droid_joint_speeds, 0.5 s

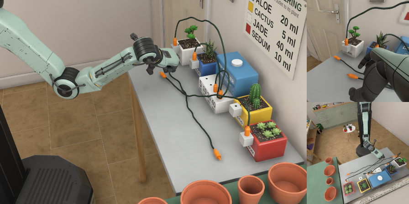R joints 2 31 92 43 -99 -9, 662 153 64, -26 41 -87, 84 55 0, 45, tips 18 13 145, 20 100 147, 8 53 89, -14 49 80. Torso joints 532. Camera 792 -1160 907, -10 79 -61, 99 9 -5

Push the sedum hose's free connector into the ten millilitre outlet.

[-0.04, -0.09, -0.01, -0.03, 0.09, -0.04, 0.61, 0.000, 0.000, 0.000, 0.000, 0.000, 0.000, 0.000, 0.000, 0.000, 0.000, 0.000, 0.000, 0.000]
